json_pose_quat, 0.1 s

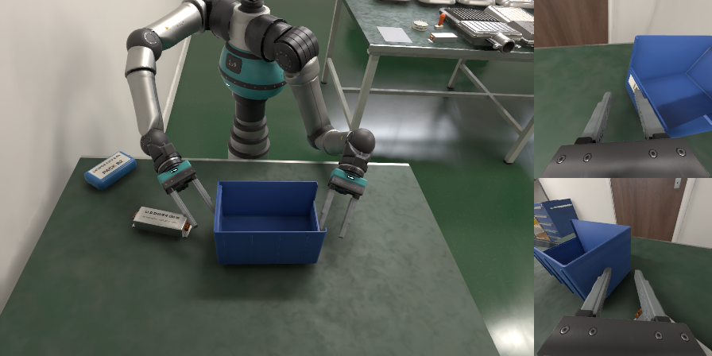R 458 300 79, 13 94 -32, 96 -20 -20, 43. L 262 526 66, 79 30 -53, 46 -86 20, 42. Camera 793 753 737, -56 -46 -69, -68 73 7
{"right": {"position": [0.458, 0.300, 0.079], "rotation": [0.426, -0.667, -0.466, -0.395], "gripper": 0.043}, "left": {"position": [0.262, 0.526, 0.066], "rotation": [0.027, -0.836, -0.259, -0.484], "gripper": 0.042}}

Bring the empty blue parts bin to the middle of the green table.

{"right": {"position": [0.468, 0.294, 0.073], "rotation": [0.432, -0.665, -0.467, -0.392], "gripper": 0.045}, "left": {"position": [0.280, 0.511, 0.060], "rotation": [0.019, -0.835, -0.254, -0.487], "gripper": 0.044}}
